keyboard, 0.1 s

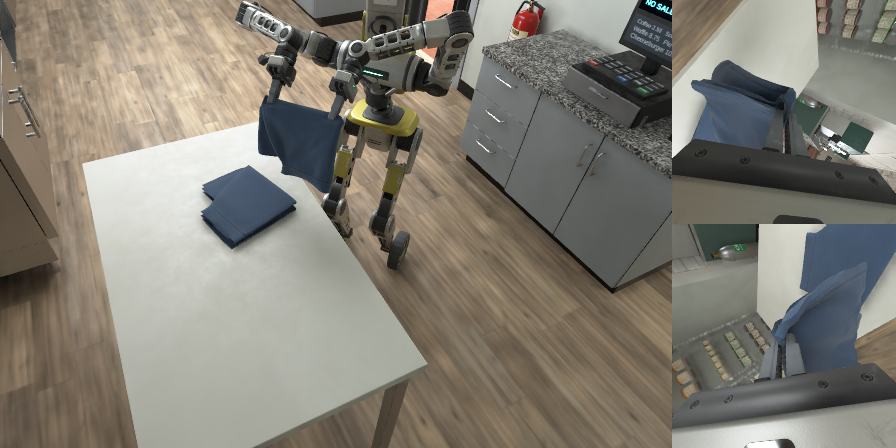R -171 774 1278, -25 61 -75, 24 79 56, 7. L 16 774 1200, -36 61 -71, -24 -79 -56, 5. Base. Camera 1937, 2 72 70, 100 -3 0

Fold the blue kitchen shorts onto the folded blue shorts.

L> x5 B 0 0 -3.1
